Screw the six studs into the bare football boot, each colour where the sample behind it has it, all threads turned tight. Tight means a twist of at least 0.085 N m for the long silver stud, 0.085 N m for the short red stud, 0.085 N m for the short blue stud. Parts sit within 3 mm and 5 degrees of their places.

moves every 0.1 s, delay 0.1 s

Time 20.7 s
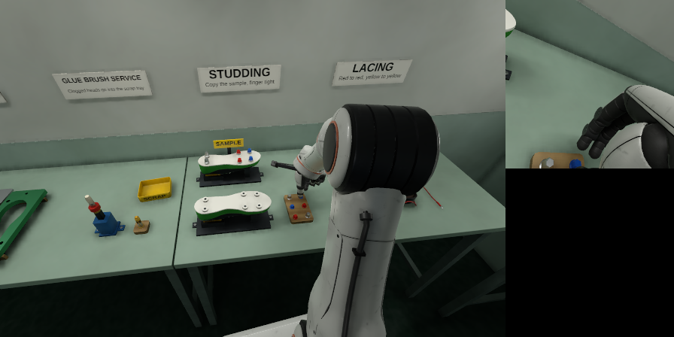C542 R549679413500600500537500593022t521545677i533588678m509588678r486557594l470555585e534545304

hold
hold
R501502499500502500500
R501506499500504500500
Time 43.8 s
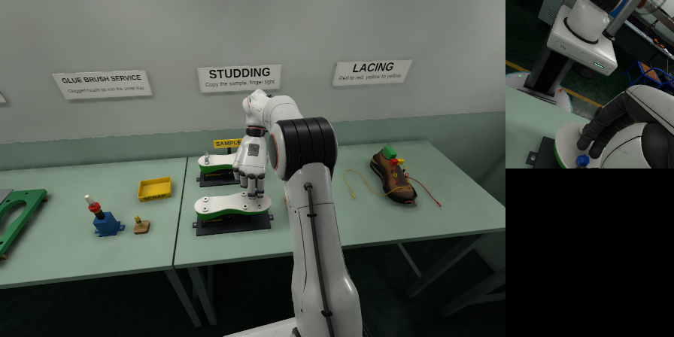C542 R503657394499600501503501400021t521545677i534587678m509588678r486555591l470554582e516564329

R499499499499447499500l500501502
R500499499500447499500r500501502
R500499499500446499500
R500498499500447499500
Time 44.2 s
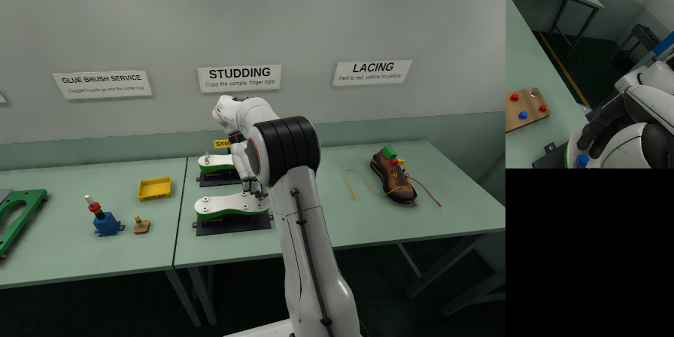C542 R503658394499600500574501432021t521545677i534587678m509588678r486557593l470555584e509558319

R499498499500446499500
R500498498501447499500
R500498498501447499500
R500498498501447500500
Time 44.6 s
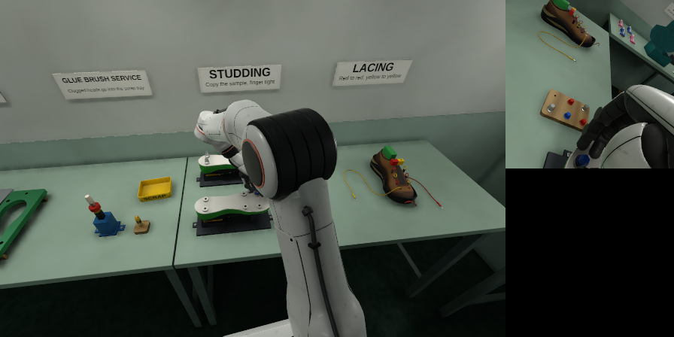C542 R503658394500600499600500507021t521545677i534587678m509588678r486557594l470555585e513546302

R500498498501448500500
R501498498501450500500
R501498498501453501500
R501498498501459501500
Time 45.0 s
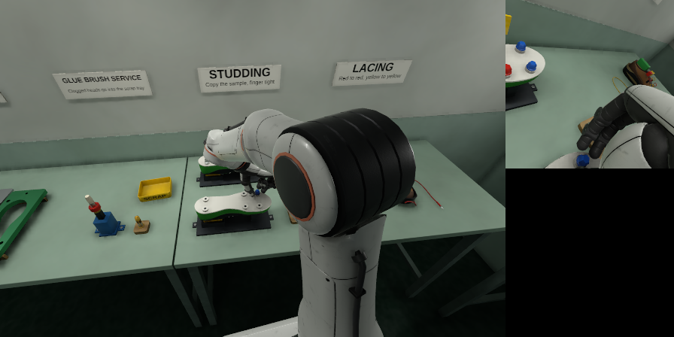C542 R503658394501600499567501575021t521545677i534587678m509588678r486557594l470555585e522539285

R501498498501464501500
R501499498501467501500
R501499499501473501500
R501498499501479501500
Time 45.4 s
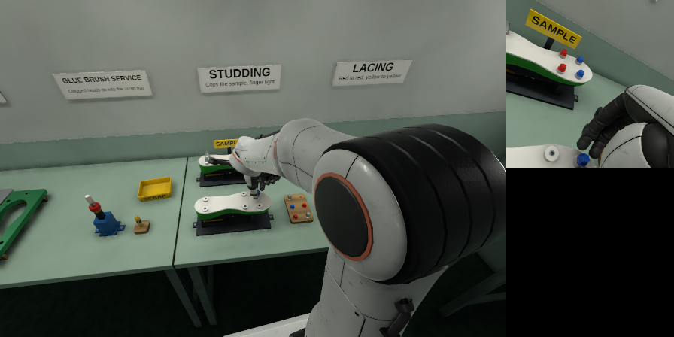C542 R503658393501600499519501598021t521545677i534587678m509588678r486557594l470555585e527538277

R501498500501482501500
R502498500501484501500
R501499500501487501500
R501499500500488501500
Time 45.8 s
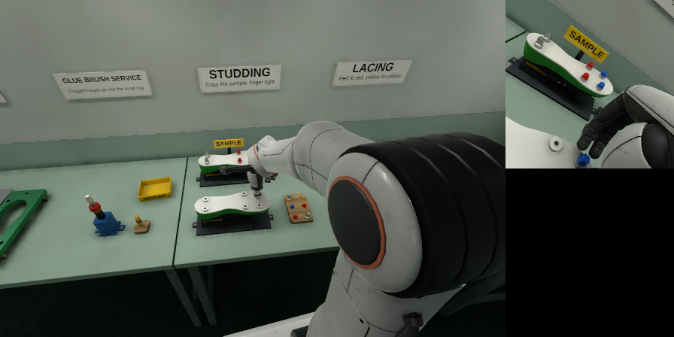C542 R503658393501600499493501600021t521545677i534587678m509588678r486557594l470555585e528537276

R501499500500488501500
R501499500500488501500
R501499499500488500500
R501499499500487500500
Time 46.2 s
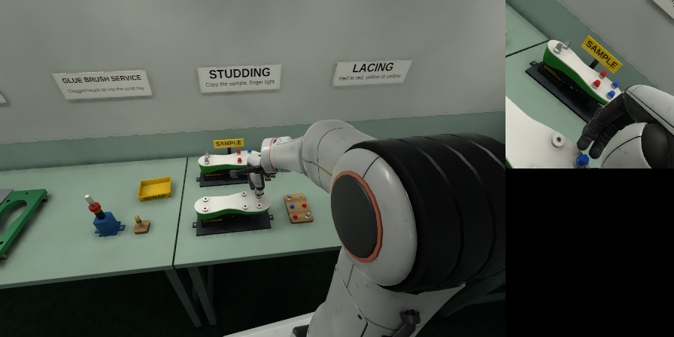C542 R503658393501600499474501597021t521545677i534587678m509588678r486557594l470555585e529537277

R501500499500486501500
R500500500500484501500
R500499500500482500500
R501499500500478500500
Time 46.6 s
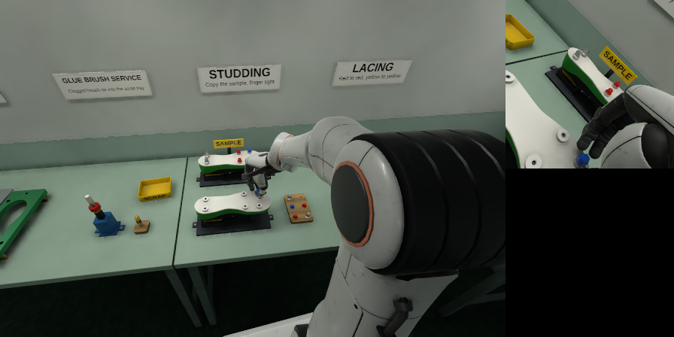C542 R503658393501600500453500588021t521545677i534587678m509588678r486557594l470555585e529538280

R501499500500474501500
R501500500499470501500
R501500499499464500500
R501500499499459500500t500503500i500499500m500498500
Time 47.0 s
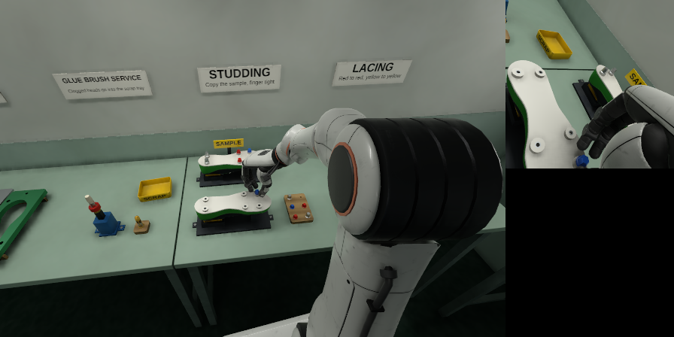C542 R503657393501600500422500562021t521545677i534587678m509588678r486557594l470555585e531540291

R502500500499455501500t500505500i500496500m500495500
R501501500498453501500t500505500i500496500
R502501500498462500500t500505500i500496500m500495500
R501501499498474500500t500500499i500495500m500495500
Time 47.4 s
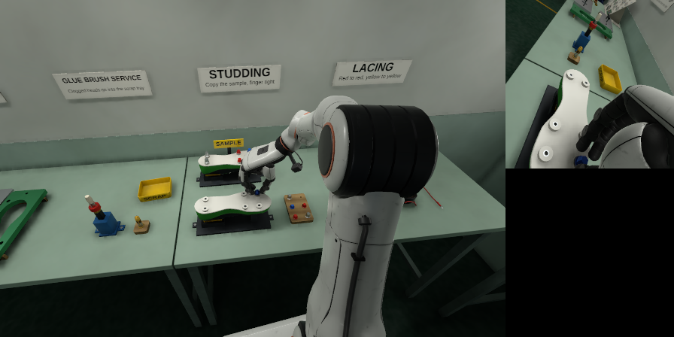C542 R503657394500600501400500500013t521549677i534584678m509583678r486557594l470555585e532547307

R501500498498486500500t500499500m500495500
R501500498499495499500i500495500m500495500
Ri500495500m500495500
R501500499t500502499i500499499m500499499
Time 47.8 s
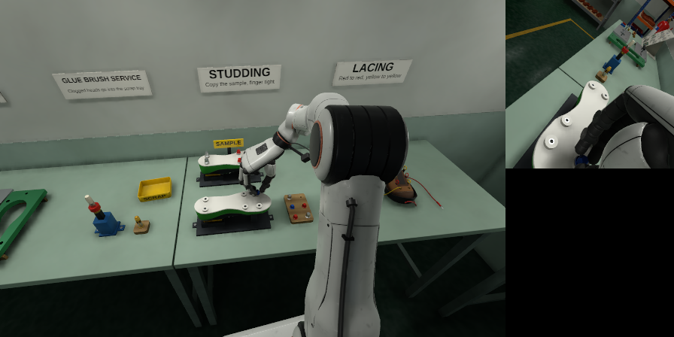C542 R503657394500600501402500482008t521549677i534579678m509578678r486557594l470555585e532549311

Rt500506498i499498499m500498498r500500498l501500499
R502500499499501500500t501510497i499497498m500497497r500500496l501501496
R501500499500510500500t501510497i499495498m500495497r500500496
R501500498500521500500m500494497r500500496l501501496
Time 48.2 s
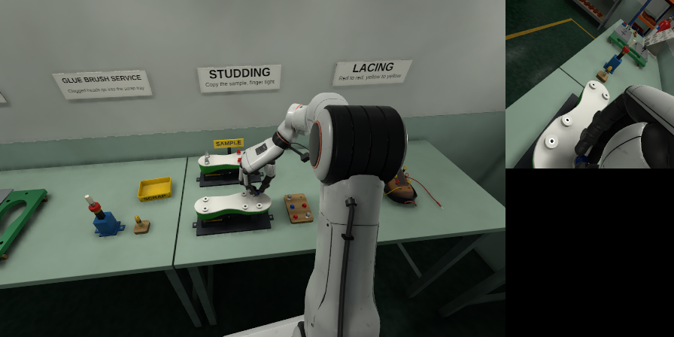C542 R503657394500600500401500484005t522551676i534578678m509578678r486557591l470556582e532549310

R501499497500534500500r500500496l501501497
R501499498500546500500r500500496l501501497
R501499497501548499500r499501496l500500497
R500499497501545499500r499501496l500500497
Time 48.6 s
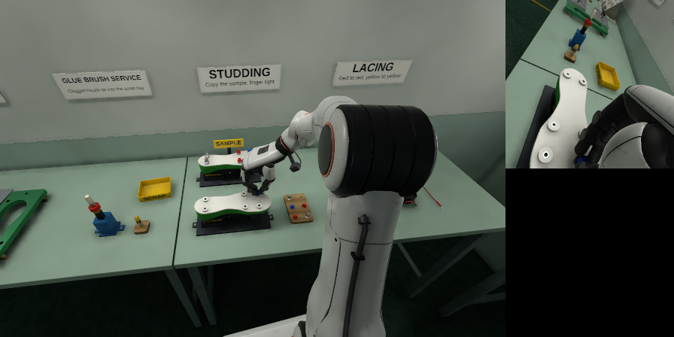C542 R503657394500600499408500539005t522552676i534578677m509578678r486557586l471557578e531541295

R500499497502539500500r500501496l500501497
R500499498502531500500
R500499498501527499500r500501497l500501497
R500499498501524499500
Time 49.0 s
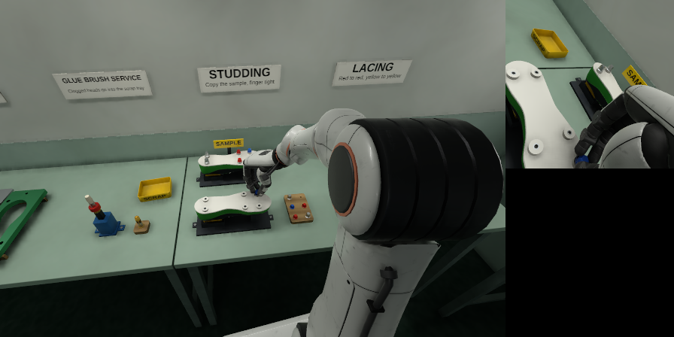C542 R503658394499600499441500581005t522552676i534578677m509578678r486558582l470558574e530538282

R500499498501520499500r499502498l500501498
R500499498500517500500
R500499499500515500500
R499499499501513500500r500502499
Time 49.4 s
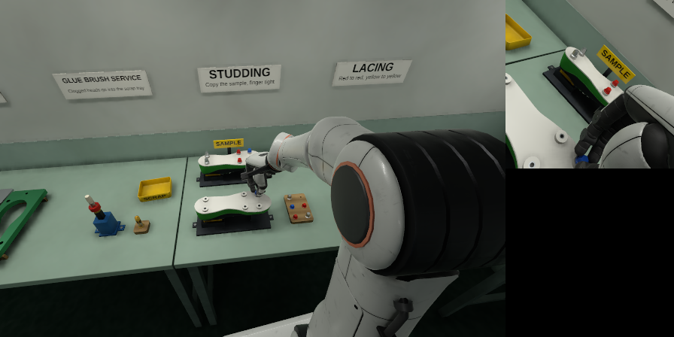C542 R503658393500600499467501594005t522552676i534578677m509578678r486560580l469559572e529538278

R499499499501512499500
R499499499500512499500
R499499499500512500500
R500499499500513500500
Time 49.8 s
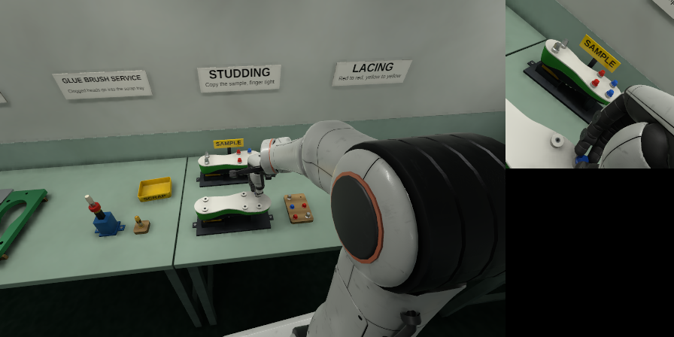C542 R503658393500600500485500599005t522552676i534578677m509578678r486561579l469559572e528537276

R500499499500513500500
R499499499500515500500
R499499499500517500500
R499499500500518500500
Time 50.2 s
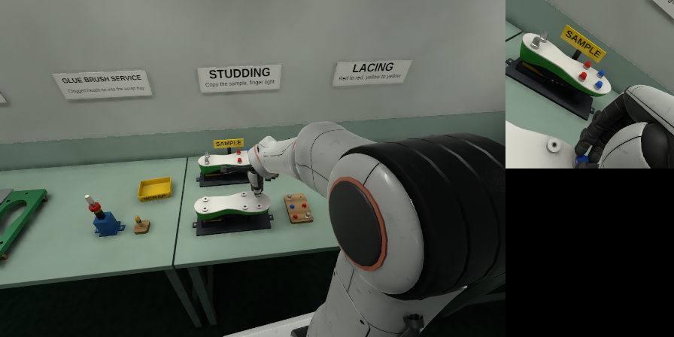C542 R503658393500600500507500600005t522552676i534578677m509578678r486561579l469559572e528537276

R499500500500524500500
R499499500500532499500
R499499500500537499500
R499499501500542500500
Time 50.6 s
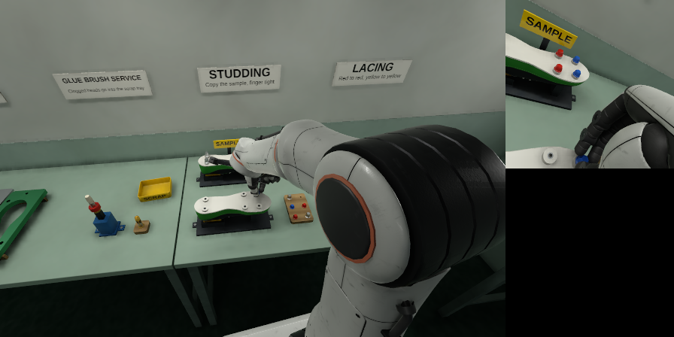C542 R503658393500600500546500589005t522552676i534578677m509578678r486561579l469559572e524538282

R499499501500546500500
R499499500499549499500
R500499500499552499500
R500500500499553500500
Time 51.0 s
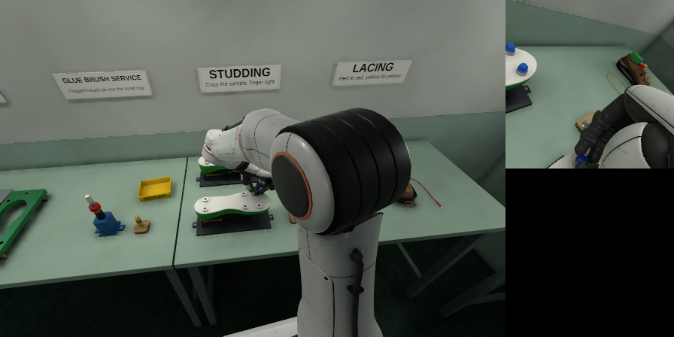C542 R503658393500600500592500538005t522552676i534578677m509578678r486561579l469559572e514544298

R500500500499554500500
R500500500499553500500
R501500500500553500500
R501500500500553501500
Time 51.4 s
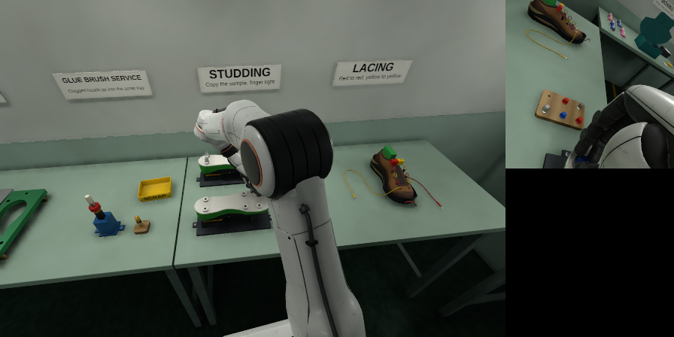C542 R503658393501600501591500459005t522552676i534578677m509578678r486561579l469559572e509556317

R501500500500552501500
R502500500500553501500
R502500499500553501500
R502500499500552502500
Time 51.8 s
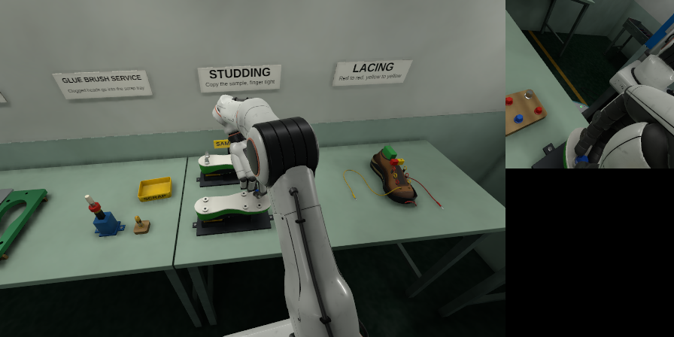C542 R503658394501600500535500406005t522551676i534578677m509577677r486561579l469559572e514565328

R502500499500550502500t500508498i499497499m500495498
R502499499500542501500t500504499i499499499m500498499
R502499499500530501500t500499500i500501500m500501500
R502500499501517501500i500501500m500501500
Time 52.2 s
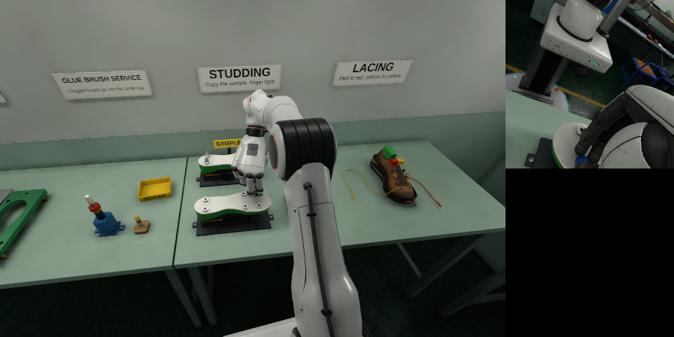C542 R502657394501600499469500405006t521551676i534578677m509578677r486561579l469559572e522564329

Rt501498500i500502500m500502500
Rt501498500i500503500m500502500
Rt501496500i500504500m500504500
Rt500495500i500507500m500508500r500498506l501498505
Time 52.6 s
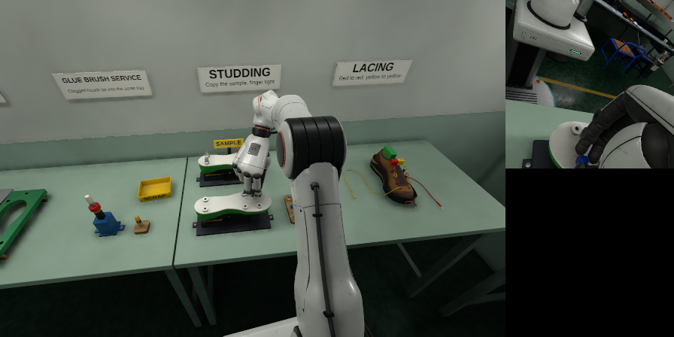C542 R503658394500600500460500409011t522548676i534581677m509580677r486561579l469559572e523563328

Rt500497500r500498505l500498505
Ri500504501r500497510l501497508
R500499499500493500500r500499506l500499505
R500499499500482500500t500500501r499500505l500500504
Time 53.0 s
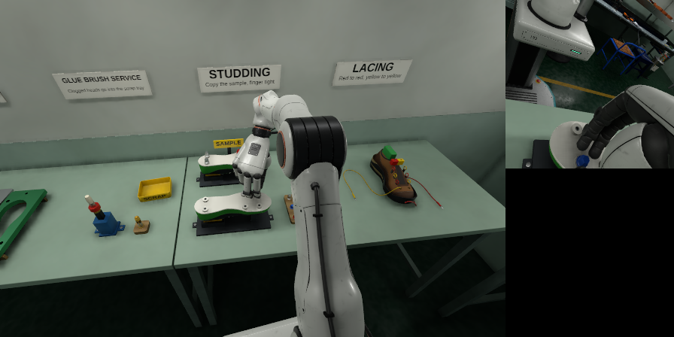C542 R503658394500600500461500408022t522545676i534588678m509587677r486558587l469556579e522563329

R500499499500468500500r500500503l500500502
R500499500500456500500r500500503l501500502
R499499500500449499500l501500502
R499500499500447498500r500499502l501500502
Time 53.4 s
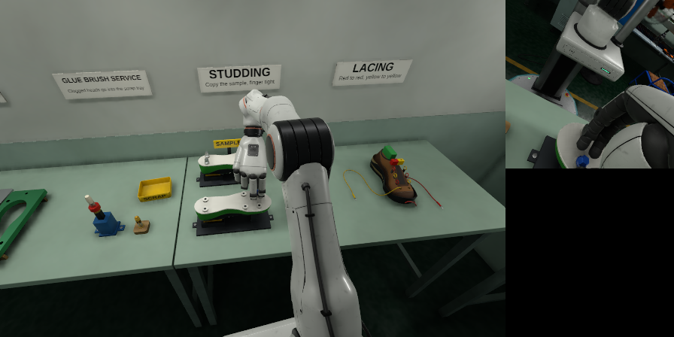C542 R503658394499600500512501401022t522545677i534588678m509588677r486558592l469556582e515564328

R499499499500446498500l500499502
R500498499500446498500
R500498499500447499500
R500498499500447499500l501500500
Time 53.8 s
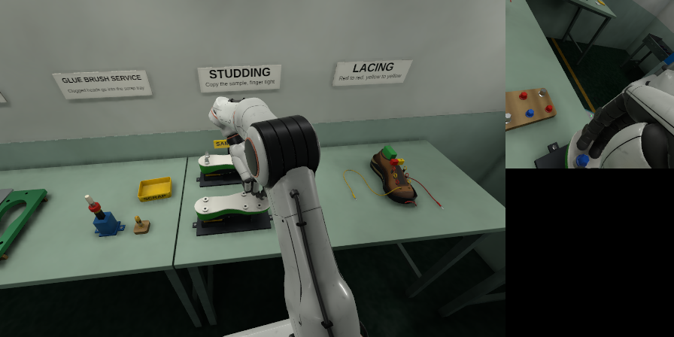C542 R503658394499600500580501441022t522545677i534588678m509588677r486557594l469555585e509556317

R500498499500447499500
R500498499501446499500
R501498499501447499500
R501498498501447500500
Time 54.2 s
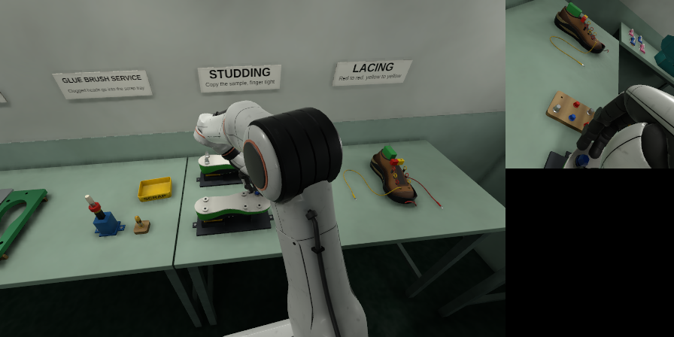C542 R503658394500600499599500517022t522545677i534588678m509588677r486557594l470555585e514545299

R500498498501449500500
R500498498501451501500
R501498498501456501500
R501498498502461501500
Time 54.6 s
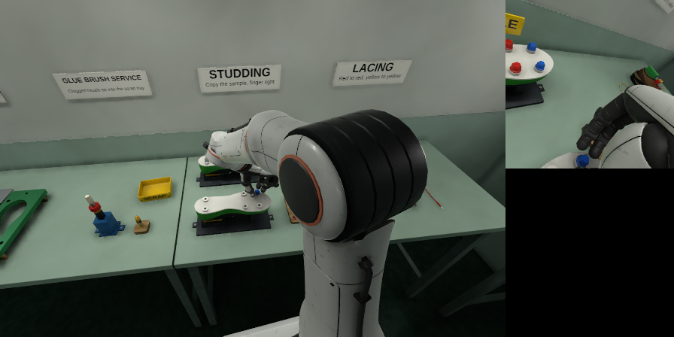C542 R503658394500600498560501580022t522545677i534588678m509588677r486557594l470555585e523539283

R501499498502466501500
R501499499501471501500
R501498499501476501500
R501498500501480501500
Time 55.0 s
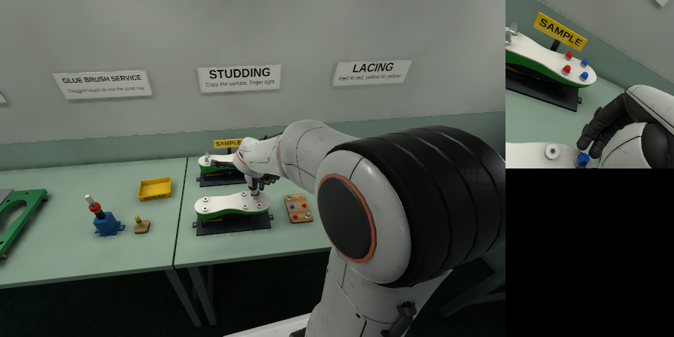C542 R503658393501600499515501599022t522545677i534588678m509588677r486557594l470555585e527538277

R501498500501484501500
R501499500500486501500
R501499500500487501500
R501499500501488500500
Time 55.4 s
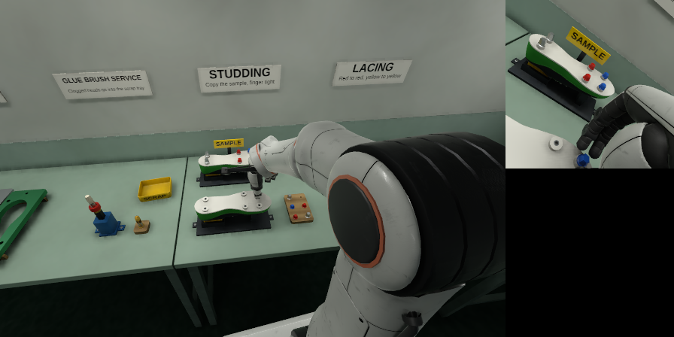C542 R503658393500600499490501600022t522545677i534588678m509588677r486557594l470555585e528537277

R501499499501488500500
R501499499500488501500
R501499500500488501500
R501499500500486500500
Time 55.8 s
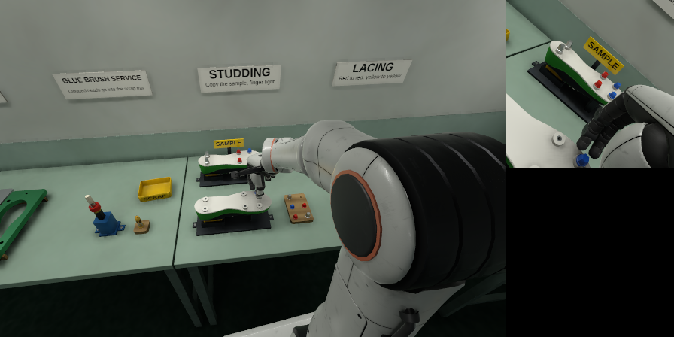C542 R503658393500600500472500596022t522545677i534588678m509588677r486557594l470555585e529538278

R500499499500485500500
R500499500500483500500
R501500500500480501500
R501500500500477501500
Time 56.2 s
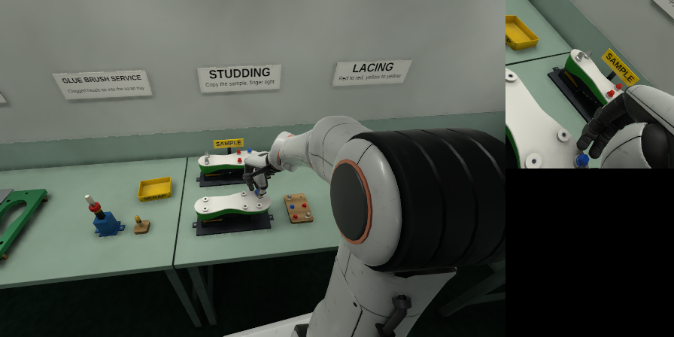C542 R503658394501600500450500586022t522545677i534588678m509588677r486557594l470555585e530538282

R501499500499474500500
R501499500499468500500
R501500500499463501500
R501500499499458501500t500506500i500495500m500496501
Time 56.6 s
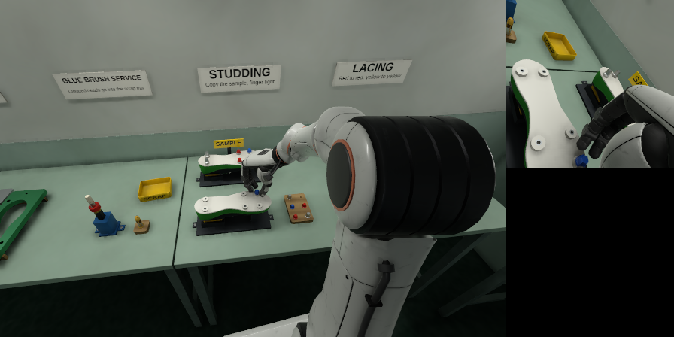C542 R503657394501600501418500557022t522545677i534588678m509588677r486557594l470555585e531541293

R501501499499454500500
R502501499499455500500t500506500i500494500m500495500
R502501500498466500500t500501500i500494500m500494500
R501500500498478500500i500494500m500494500
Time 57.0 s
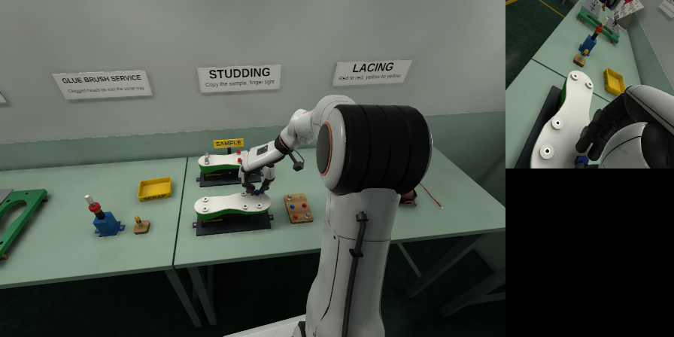C542 R503657394500600502400500496011t522550677i534582678m509583678r486557594l470555585e532548309

R501500499498490499500i500494500m500494500
Ri499499499m500494499
Rt500505499i499497499m500499499
Rt500509498i499495498m500497498r500501497l500500497
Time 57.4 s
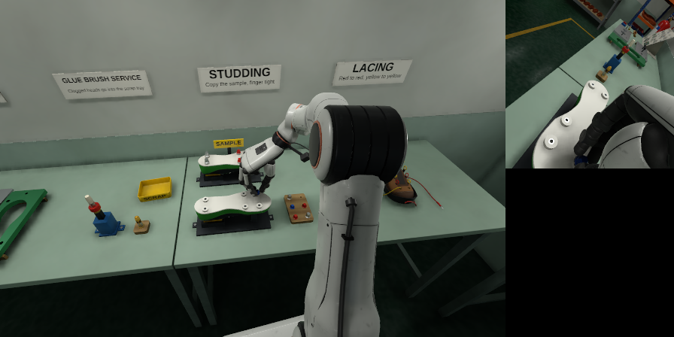C542 R503657394500600500402500482007t522549677i534579679m509577679r486557594l470555585e532549312

R502501498500504500500t501513496i499493498m499496497r500500496l501500496
R501500498500513500500t501510497r500500496
R501500498500526500500t501511497m500494497r500500496l501501496
R500500498500540500500r500500496
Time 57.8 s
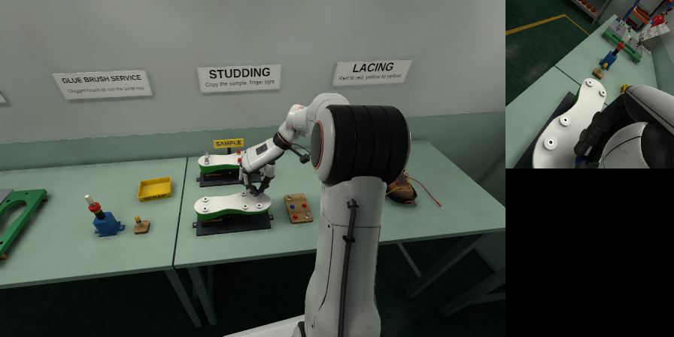C542 R503657394500600500400500496004t521552677i534578678m508577678r486557589l470556581e532547307

R500500497500547500500r500500496l501501497
R500500497501546500500m500495498r500501496l500501497
R500500497501543499500
R500499497501537499500r499501496l500501497
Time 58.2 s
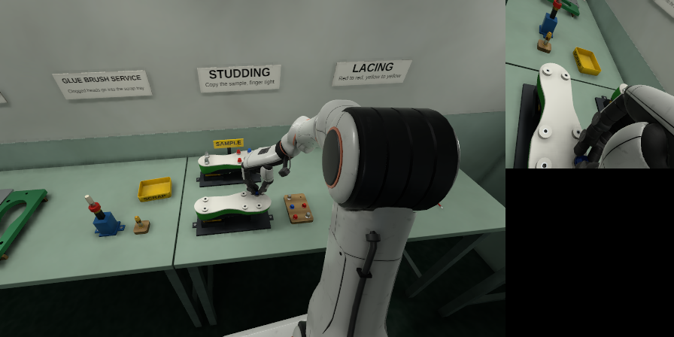C542 R503658394500600499419500558005t521552677i535578678m509578678r487558584l470557576e530540289

R500500497501530499500
R500500498501526499500t502511496i498494497r499501497l500501497
R499500498501522500500
R499500498501518500500m499495498r500502498l500501498
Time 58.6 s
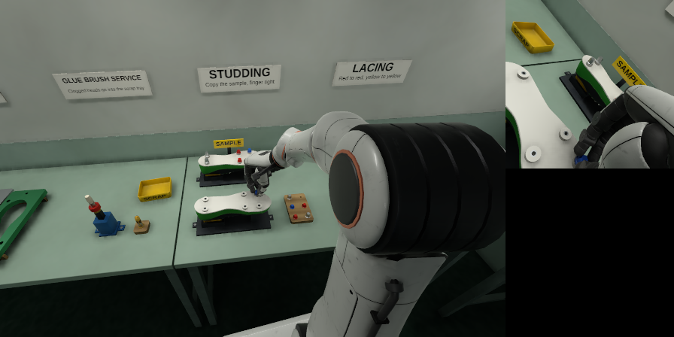C542 R503658394500600499452501588004t521552677i534578678m509578678r486558581l469558573e529538280

R499500499501516500500
R499500499500514500500
R500499499500513500500t502511497i498493498m500496498r499502499
R499500499500512499500
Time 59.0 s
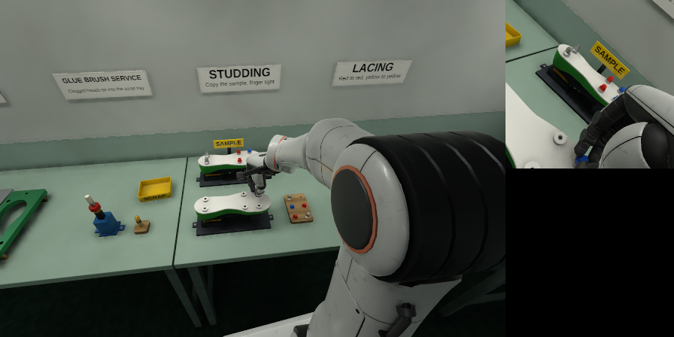C542 R503658393499600499473500596004t521552676i534578678m508577678r486560579l469559572e529537277

R499500499500512499500
R499500499500513500500
R499500499500513500500
R499500499500513500500
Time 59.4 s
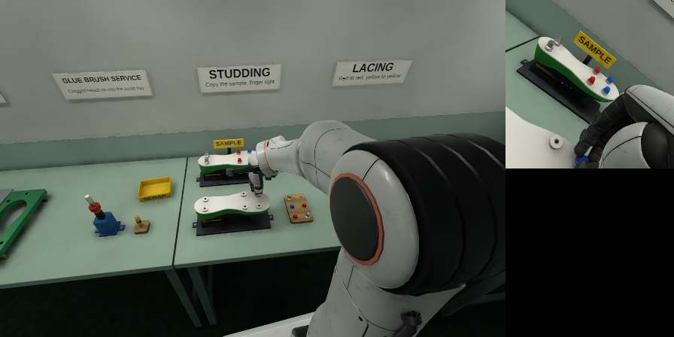C542 R503658393500600499492501600004t521552676i534578678m508577678r485561579l469559572e528537276

R499500500500515500500
R499500500500517500500
R499500500500520500500
R499500500500527500500
